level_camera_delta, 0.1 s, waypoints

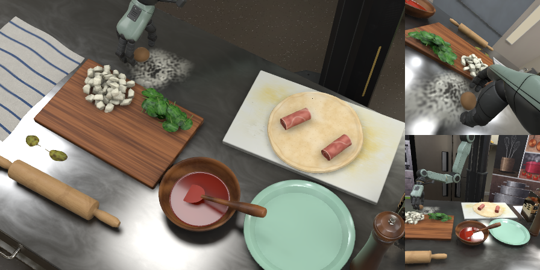R -214 1448 1189, 1 100 0, -67 0 -74, 69, tips 20 12 149, 31 100 150, 8 100 150, -14 48 80. Camera 1491, -2 85 52, 100 2 0

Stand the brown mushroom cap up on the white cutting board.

R500509500500500501499t500499500i500498500m500500500r500500500
